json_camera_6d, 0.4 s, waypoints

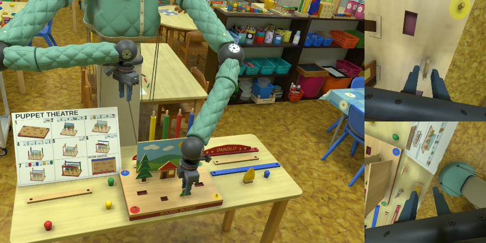R -247 -108 1426, -11 84 52, -79 -39 46, 32. L 15 275 1340, -11 84 53, 31 53 -79, 26. Camera 1006, 11 -84 -53
{"right": {"position": [-0.247, -0.108, 1.426], "rotation": [-0.597, 0.364, -0.715, -0.794, -0.392, 0.464], "gripper": 0.032}, "left": {"position": [0.015, 0.275, 1.340], "rotation": [0.944, -0.077, 0.322, 0.312, 0.532, -0.787], "gripper": 0.026}}

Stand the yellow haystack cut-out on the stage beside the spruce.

{"right": {"position": [-0.247, -0.108, 1.426], "rotation": [-0.597, 0.364, -0.715, -0.795, -0.392, 0.464], "gripper": 0.032}, "left": {"position": [0.046, 0.221, 1.321], "rotation": [0.944, -0.076, 0.322, 0.311, 0.532, -0.787], "gripper": 0.032}}
